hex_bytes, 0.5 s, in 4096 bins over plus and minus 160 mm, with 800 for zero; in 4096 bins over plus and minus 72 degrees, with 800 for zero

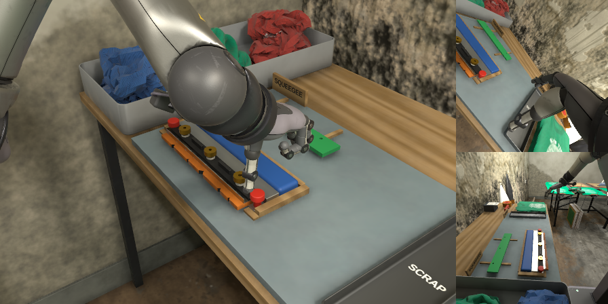R 50 342 471, 8 99 14, 70 -15 69, 81, tips 13 -11 103, 20 89 104, 5 90 105, -8 34 55. Base. Camera 582, -2 57 82, 100 3 0

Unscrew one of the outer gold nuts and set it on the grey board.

C99D50A45531842638000800800800800800800800800800800800800800800800
